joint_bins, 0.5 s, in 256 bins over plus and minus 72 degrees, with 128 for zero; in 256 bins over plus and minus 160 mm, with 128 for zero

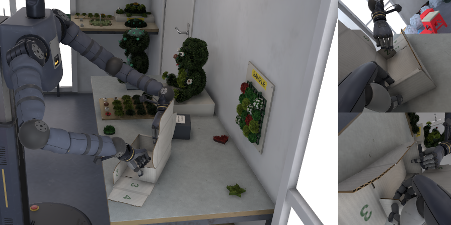R joints 33 62 -66 100 85 -23 -78, 503 -249 36, 54 -4 -84, 7 100 0, 0, tips 17 38 106, 19 54 108, 7 43 69, -10 41 63, -21 39 57. L joints 49 13 -59 59 94 -63 -76, 543 -29 50, 0 -21 -98, 15 97 -21, 2, tips 15 -34 124, 16 -58 125, 6 -44 68, -10 -41 63, -21 -40 57. Torso joints 770. Base. Camera 544 -1702 1038, 2 89 -45, 100 1 7

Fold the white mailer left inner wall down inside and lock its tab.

128 127 128 127 129 128 127 1 128 128 128 128 128 128 128 128 128 128 128 128 128 128 128 126 126 128 120 128 126 123 0 128 128 128 128 128 128 128 128 128 128 128 128 128 128 128 128 128 128 128
